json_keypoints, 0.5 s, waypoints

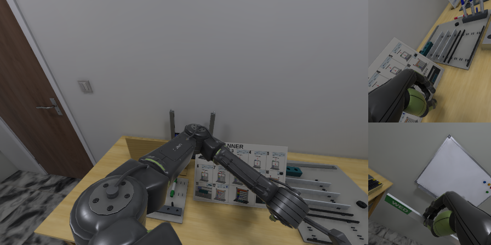R 575 -602 399, 30 -29 -91, 61 -67 41, 0, tips 15 40 123, 23 53 125, 6 53 124, -10 43 56, -22 42 51. L 465 79 157, 0 1 -100, -97 -23 0, 11, tips 15 -34 124, 24 -60 125, 6 -59 125, -10 -40 66, -21 -39 60. Base. Head 55 31. Camera 75 71 678, 49 70 -52, 82 -58 0
{"right": {"points": [539.0, -567.9, 508.0, 568.4, -595.5, 394.5, 580.7, -609.0, 402.7], "thumb": [14.5, 39.9, 123.5], "index": [23.4, 52.6, 125.3], "middle": [5.8, 53.1, 124.4], "ring": [-9.8, 43.2, 56.1], "little": [-21.9, 41.6, 50.8]}, "left": {"points": [465.2, 77.5, 276.7, 450.2, 75.0, 156.7, 480.0, 82.2, 156.8], "thumb": [15.1, -34.1, 124.1], "index": [23.7, -60.1, 125.4], "middle": [5.9, -59.2, 125.0], "ring": [-9.6, -40.1, 65.9], "little": [-21.2, -39.2, 59.6]}, "base": [0.0, 0.0, 0.000], "head": [0.958, 0.546]}

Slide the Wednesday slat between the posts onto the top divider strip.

{"right": {"points": [539.1, -567.8, 508.0, 568.4, -595.6, 394.6, 580.7, -609.1, 402.8], "thumb": [22.5, 85.0, 93.5], "index": [15.7, 21.7, 105.3], "middle": [4.2, 28.5, 107.5], "ring": [-10.0, 42.6, 55.8], "little": [-21.6, 41.6, 50.7]}, "left": {"points": [465.2, 77.5, 276.7, 450.4, 75.1, 156.7, 479.9, 82.2, 156.7], "thumb": [15.2, -34.3, 123.6], "index": [24.2, -59.8, 125.1], "middle": [5.8, -58.5, 124.4], "ring": [-9.6, -40.2, 65.8], "little": [-20.7, -39.1, 59.2]}, "base": [-0.1, 1.6, 0.067]}
